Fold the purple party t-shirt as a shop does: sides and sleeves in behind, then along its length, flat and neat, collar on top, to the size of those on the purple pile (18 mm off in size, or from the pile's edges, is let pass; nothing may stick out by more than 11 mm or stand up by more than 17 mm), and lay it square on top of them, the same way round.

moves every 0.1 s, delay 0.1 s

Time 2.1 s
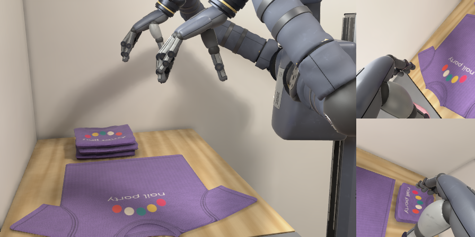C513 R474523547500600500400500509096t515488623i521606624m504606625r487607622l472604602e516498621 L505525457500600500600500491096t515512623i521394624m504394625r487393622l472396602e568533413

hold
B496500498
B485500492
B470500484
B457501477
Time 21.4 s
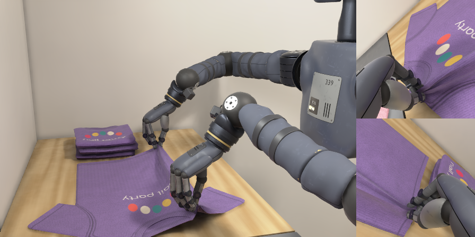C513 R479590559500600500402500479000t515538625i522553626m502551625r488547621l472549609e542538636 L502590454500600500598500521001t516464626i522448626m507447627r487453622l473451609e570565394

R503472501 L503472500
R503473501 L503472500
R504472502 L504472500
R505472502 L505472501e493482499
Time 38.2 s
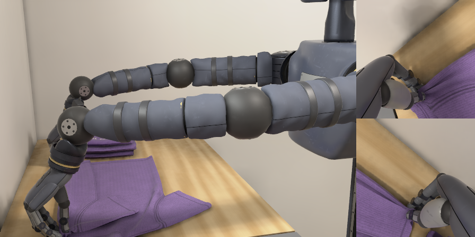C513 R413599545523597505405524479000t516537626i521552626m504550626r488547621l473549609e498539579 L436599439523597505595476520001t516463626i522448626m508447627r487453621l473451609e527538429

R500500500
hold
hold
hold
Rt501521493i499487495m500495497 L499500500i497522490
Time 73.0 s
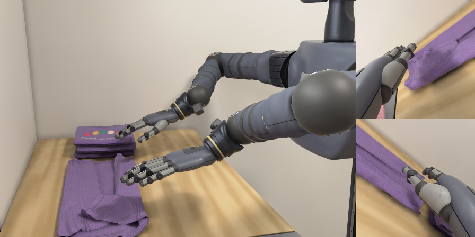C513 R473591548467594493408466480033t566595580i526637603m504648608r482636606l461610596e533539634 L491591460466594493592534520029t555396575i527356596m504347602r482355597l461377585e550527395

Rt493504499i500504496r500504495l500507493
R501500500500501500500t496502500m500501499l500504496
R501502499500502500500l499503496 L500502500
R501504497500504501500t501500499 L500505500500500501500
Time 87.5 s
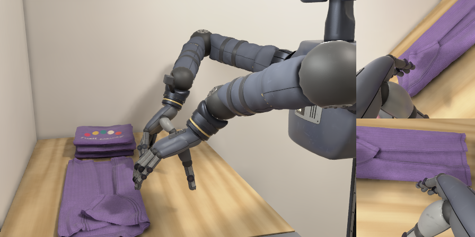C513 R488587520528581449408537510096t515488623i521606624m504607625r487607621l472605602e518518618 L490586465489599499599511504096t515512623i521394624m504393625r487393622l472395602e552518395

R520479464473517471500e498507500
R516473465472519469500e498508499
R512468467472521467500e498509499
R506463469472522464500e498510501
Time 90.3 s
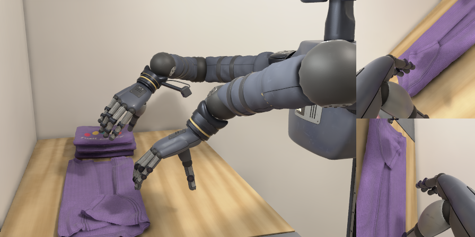C513 R459571522456589508466492406096t515488623i521606624m504607625r487607621l472605602e514541615 L490586465489599499599511504096t515512623i521394624m504393625r487393622l472395602e552517395

R515502507497502484500e503505503
R514500505498502486500e502504502
R512499504498501488500e501502501
R511499503498500490500e501503501
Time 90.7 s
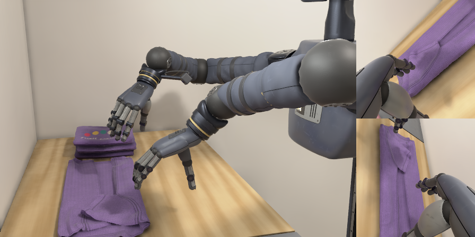C513 R466572525478597506462497408096t515488623i521606624m504607625r487607621l472605602e515542616 L490585465489599499599511504096t515512623i521394624m504393625r487393622l472395602e552517395

R509498503498500493500
R507498502499500495500
R505499501500500496500
hold
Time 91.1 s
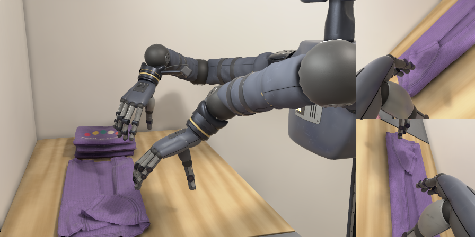C513 R470572526490599504461499408096t515488623i521606624m504607625r487607621l472605602e515543617 L490586465489599499599511504096t515512623i521394624m504393625r487393622l472395602e552517395

hold
hold
hold
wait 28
R500500500499499500500t500502501i500498501m500498500r500498500l500499501 L495498496500502499500t500496501i500504501m500503500r500502500l500501501
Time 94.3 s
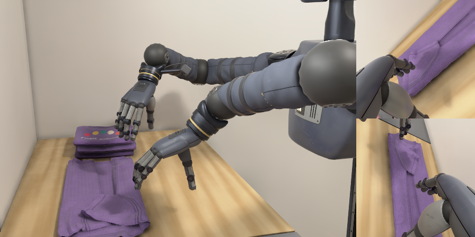C513 R471572526492600504461500408096t515488623i521606624m504607625r487607621l472605602e515543617 L490586465489599499599511504096t515512623i521394624m504393625r487393622l472395602e552517395

R500500499500497500500t500510501i500490501m500490500r500489500l501493504 L488495492499504499500t500485501i500514501m500511500r500510500l500507504
R500500497500496500500t500511501i500489501m500488500r500488500l501491504 L480491487498506499500t500484501i500515501m500513500r500512500l500509504
R500500494500495501500t500513500i500488500m500488500r500488500l500492504 L474489484497509498500t500488500i500512500m500513500r500512500l500508504
R499501492500494501500t500512500i500489500m500488500r500488500l500493503 L469488483497511498500t500488500i500512500m500513500r500512500l500507503e503492500
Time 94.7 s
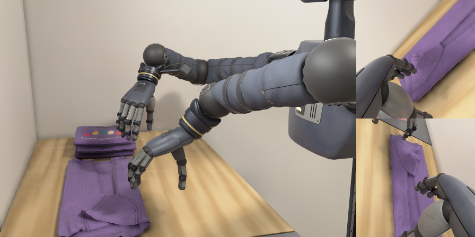C513 R471571526491600503465500406085t515497624i521596626m504598625r487597621l472598605e515543617 L485584462490600498600510498079t515499624i521407625m504403625r487402622l472402606e554516394

R499501490500493501500t500513500i500489500m500488500r500488500l500489503 L466487483497512498500t500487500i500512500m500512500r500512500l500511503e499490504
R499502487500492501500t500514500i500489500m500488500r500488500 L465487485497512498500t500487500i500512500m500512500r500512500
R499502485500492501500t500512500i500489500m500488500r500488500l500487500 L466489487497512497500t500490500i500512500m500512500r500512500l500513500
R499502484500492501500t500510500i500488500m500488500r500488500l500489500 L468491491496513497500t500491500i500511500m500512500r500512500l500511500
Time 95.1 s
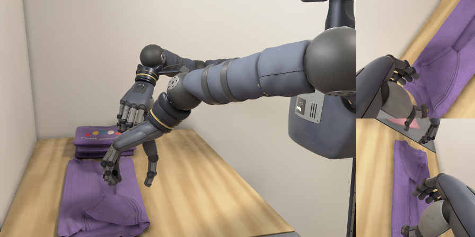C513 R471572521490599502475499403054t515513624i521582626m504582625r487582621l472586609e512544613 L471578454493600495598505481048t515484624i521422625m504419625r487418622l472414609e553513396

R499501483500492501500t500509500i500489500m500489500r500490500l500490500 L469494495496513498500t500493500i500505500m500510500r500510500l500511500
R499501481500491501500t500503500i500494500m500495500r500495500l500495500 L471497499497513499500t500498500i500503500m500504500r500505500l500505500
R498501480500490501500t500503500i500497500m500497500r500497500l500496500 L472498501497513500500t500501500m500499500r500503500l500505500
R498502477500489501500t500499500i500498500r500499500l500497500 L473500503497514502500t500496499i500504499m500501500
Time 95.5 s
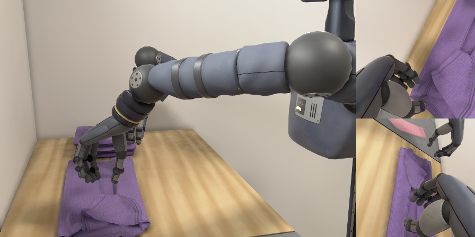C513 R470573514488599501487499401030t515524624i521568626m504569625r487569622l472573609e509545607 L457575452496600491593500463028t515475625i521432626m504432625r487431622l472427609e547515401

R497502474500488502500t500505499i500496499m500498499 L474500505497514502500t500498500i501500500e484510517
R497502471500487502500t500502500i500500499m500499500 L474500506497514502500t500496499i500502500m500501500
R496502468500487502500t500503500i500499500 L475499508497514503500t500501500i500499500
R496502465500487501500t500500501i500502500 L477501511497514503500t500501500i500499500m500500501
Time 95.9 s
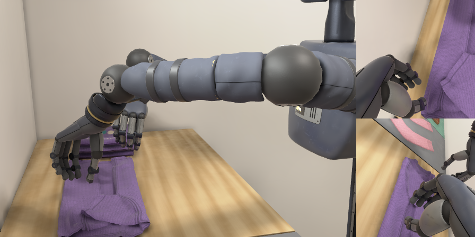C513 R469574502486599499505500400025t515526624i521565625m504567625r487568622l472570609e504546596 L445575453492599488583500444025t515473624i521434625m504432625r487432622l472430609e539520409

R496502463500487501500 L478500512497514502500m500501500
R496502465499488502500i500501500e492498466 L481500513498512502500
R496502471499490502500 L485500513498510502500
R498501479500493501500 L490500511499508501500
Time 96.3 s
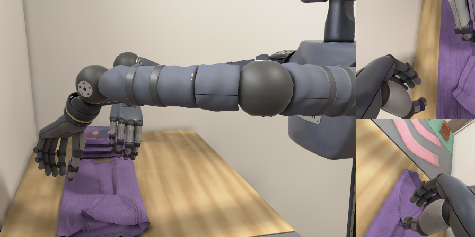C513 R467575487485599496524500403026t515526625i521567625m504567625r487568622l472570609e499546580 L436575458487598487571500429026t515474624i521433625m504433625r487432622l472430609e532526419

R499501485500496501500 L493499508499505501500
R499501492 L497500504
hold
R501500501500500500500
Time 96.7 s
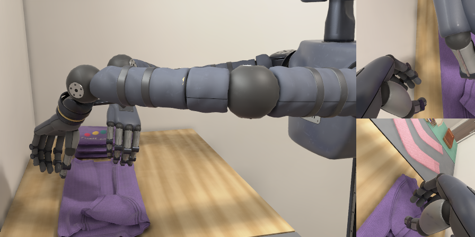C513 R466575480484599494531500405026t515526625i521567625m504567625r487568622l472570609e498546572 L432575462485598486565499424026t515474624i521433625m504433625r487432622l472430609e529528425

hold
hold
B500500506
B500500517
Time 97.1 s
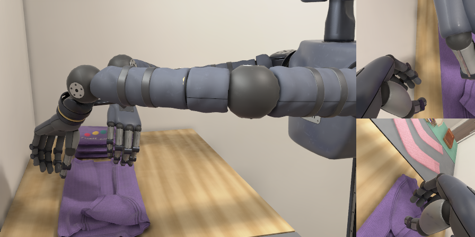C513 R466575480484599494531500405026t515526625i521567625m504567625r487568622l472570609e498546573 L432575462485598486565499424026t515474624i521433625m504433625r487432622l472430609e529528425

B500500531
R500499497 L501500497 B500500543
B500500553
R501500498 L501500498 B500500561
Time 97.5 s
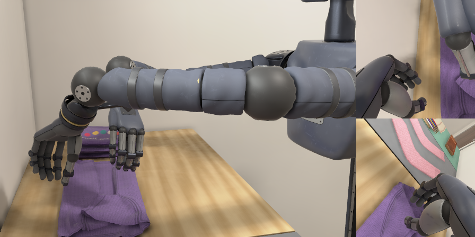C513 R470575469484599493539500408026t515526625i521567625m504567625r487568622l472570609e494546563 L437575447486598485571499429026t515474624i521433625m504433625r487432622l472430609e536528419

B500500567
R501500500500499500500 B500500573
L501499499 B500500576
R501499499 B500500578
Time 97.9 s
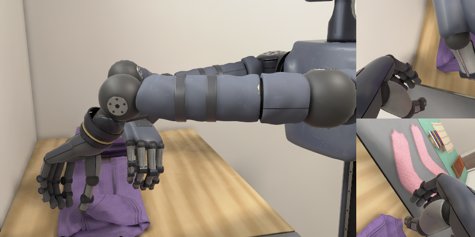C513 R482575441486599490557500418026t515526625i521567625m504567625r487568622l472570609e487546539 L454575414489598482583499445026t515474624i521433625m504433625r487432622l472430609e557528406

B500500577
B500500574
B500500569
R500500501 B500500562
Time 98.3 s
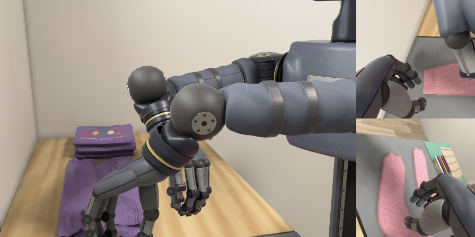C513 R502575414489599487574500433026t515526625i521567625m504567625r487568622l472570609e485546510 L482575381493598481594500465026t515474624i521433625m504433625r487432622l472430609e584528397

L499500501 B500500553
R499500501 B500500543
L499500502 B500500532
B500500520
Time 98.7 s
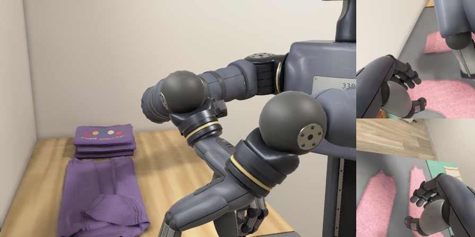C513 R520575398491599486584500446026t515526625i521567625m504567625r487568622l472570609e487546490 L505575362496598480598500481026t515474624i521433625m504433625r487432622l472430609e603528394

R499500501 L499500501 B499500509
R498500502500501500500 L498499501 B491500502
L498499502 B476500499
B461500499
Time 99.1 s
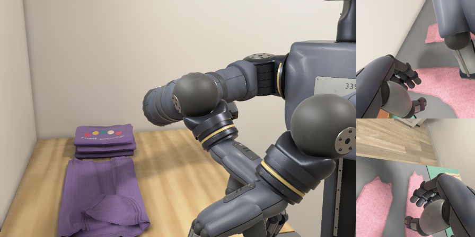C513 R525576395492599486586500449026t515526625i521567625m504567625r487568622l472570609e489546486 L512576359497598480599499485026t515474624i521433625m504433625r487432622l472430609e609528395

L504495505 B451500499
B447500500
B450500500
B461500500
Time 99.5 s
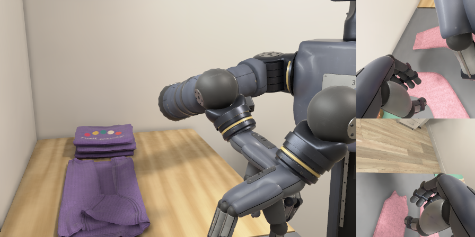C513 R536575412491599485586500449026t515526625i521567625m504567625r487568622l472570609e499546503 L523575375497598480599499485026t515474624i521433625m504433625r487432622l472430609e620527411

B476500500
B492500499
B500500493
B502500483
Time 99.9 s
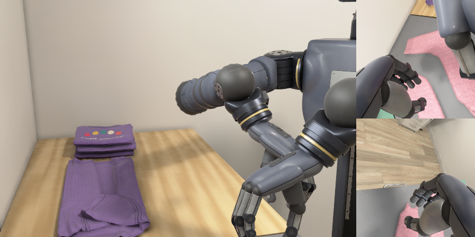C513 R543575421491599485586500448026t515526625i521567625m504567625r487568622l472570609e507546512 L530576385497598479599500485026t515474624i521433625m504433625r487432622l472430609e626528421

B500500472
R499499502 L499499503500501500500 B500500463
B500500455
R499500501 L499500500 B500500447
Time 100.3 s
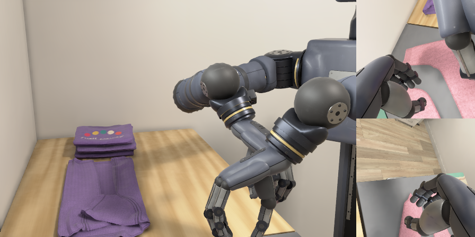C513 R534575427490599486582500442026t515526625i521567625m504567625r487568622l472570609e505546521 L518575392495598480597500477026t515474624i521433625m504433625r487432622l472430609e617528421

L499500500 B500500440
L499499502 B500500434
B500500428
R499500501 B500500424
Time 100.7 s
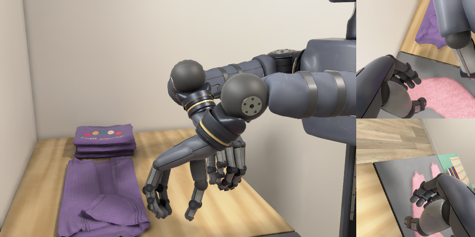C513 R516575446488599488570500429026t515526625i521567625m504567625r487568622l472570609e503546543 L493576414492598481592500460026t515474624i521433625m504433625r487432622l472430609e596528425

B500500421
B500500419
L500499501 B500500418
B500500419
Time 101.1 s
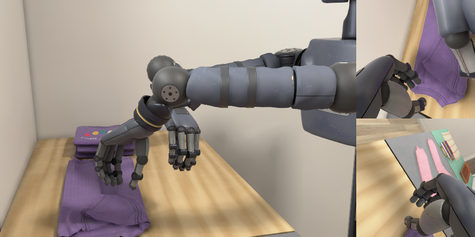C513 R496575475486599491552500414026t515526625i521567625m504567625r487568622l472570609e507546572 L467576449488598484580500440026t515474624i521433625m504433625r487432622l472430609e569528436

B500500421
B500500424
B500500428
L501500499 B500500434
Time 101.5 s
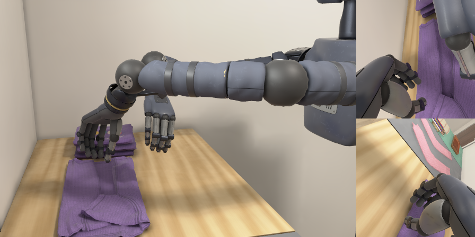C513 R484575508484599495530500405026t515526625i521567625m504567625r487568622l472570609e518546600 L450575491485598487563499422026t515474624i521433625m504433625r487432622l472430609e546528453

B500500440
R501499499 B500500447
L500500499 B500500455
B500500464
